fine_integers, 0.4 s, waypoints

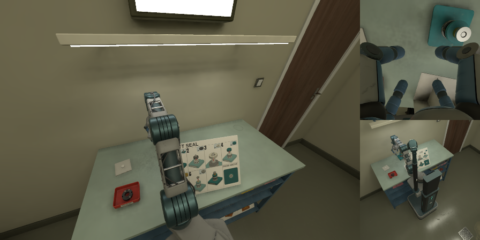R 645 89 199, 1 0 -100, -61 -79 0, 80, tips 0 -49 157, 49 0 157, 0 49 157, -49 0 157. Base. Camera 24 135 726, 79 -26 -56, -32 -95 0
64525,8898,19921,29726,-10160,92,7958,0,-4918,15706,4916,0,15744,0,4940,15735,-4918,0,15706,0,0,0

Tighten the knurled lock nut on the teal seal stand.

63266,10614,19535,29707,-10158,-2,8021,0,-4941,15709,4930,0,15736,0,5005,15744,-4908,0,15696,4,1,-1
